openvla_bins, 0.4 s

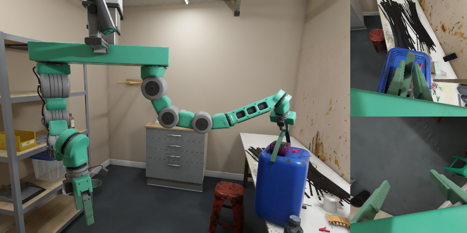R -306 325 717, 8 98 17, 63 8 -77, 104. L 595 72 1156, 43 61 66, 76 14 -63, 19. Base. Camera 742, 3 -98 -18

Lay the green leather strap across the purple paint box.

128 128 128 128 128 128 255 132 158 139 128 128 128 45 128 128 128
